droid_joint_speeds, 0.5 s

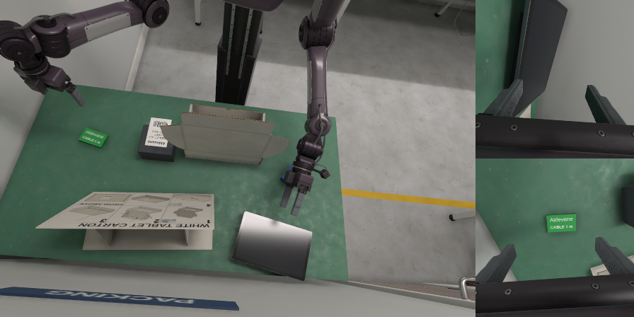R joints 0 4 28 103 12 -105 -39, 395 -429 231, 0 0 -100, 0 100 0, 110. L joints -18 3 21 80 -22 5 -80, 485 342 121, 92 -2 -38, 38 18 91, 87. Torso joints 944. Base. Camera 705 138 931, -38 0 -93, -28 95 11

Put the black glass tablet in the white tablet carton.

[0.00, 0.00, 0.00, 0.00, 0.00, 0.00, 0.00, 0.00, 0.07, 0.04, -0.12, -0.27, 0.14, 0.43, -0.36, 0.21, 0.000, 0.000, 0.000, 0.000]
